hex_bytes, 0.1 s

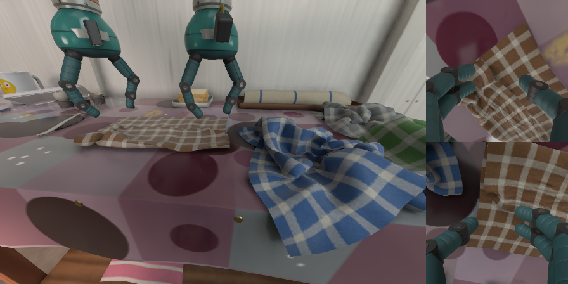R -1 77 287, 0 100 -1, -97 0 -24, 44, tips 0 -31 145, 12 30 147, -12 30 146. L -213 74 299, 0 100 -1, 66 0 75, 52, tips 0 35 145, 12 -33 146, -12 -34 146. Base. Head 6 29. Camera 925, 0 48 88, 100 0 0

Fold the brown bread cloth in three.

7E27E87F77F98007AEA6180080080080080080080080080080B8147FA7FE7FE71C970800800800800800800800800800800800800800800
